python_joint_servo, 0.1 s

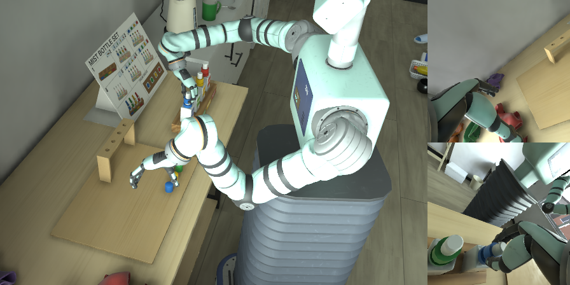R joints 35 65 -39 81 146 -118 -73, 380 -372 939, 0 0 -100, -62 79 0, 23, tips 12 20 104, 20 55 106, 6 56 105. L joints 38 -10 16 125 61 -165 61, 454 214 1104, 0 0 -100, -100 0 0, 81, tips 13 10 103, 18 -89 104, 3 -89 105. Torso joints 346. Base. Camera 390 990 1926, -7 -75 -66, -100 2 7
right.servo_j([0.602, 1.140, -0.678, 1.410, 2.549, -2.055, -1.283])
right.gripper.move(0.023)
right.move_thumb(0.012, 0.020, 0.104)
right.move_index(0.020, 0.055, 0.106)
right.move_middle(0.006, 0.056, 0.105)
left.servo_j([0.669, -0.177, 0.284, 2.183, 1.056, -2.880, 1.073])
left.gripper.move(0.081)
left.move_thumb(0.013, 0.010, 0.103)
left.move_index(0.018, -0.089, 0.104)
left.move_middle(0.003, -0.089, 0.105)
torso.move(0.346)
base.move(0.000, 0.000, 0.000)

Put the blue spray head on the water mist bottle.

right.servo_j([0.603, 1.135, -0.679, 1.404, 2.546, -2.055, -1.286])
right.gripper.move(0.008)
right.move_thumb(0.014, 0.037, 0.100)
right.move_index(0.018, 0.045, 0.102)
right.move_middle(0.005, 0.050, 0.103)
left.servo_j([0.669, -0.176, 0.283, 2.181, 1.056, -2.879, 1.074])
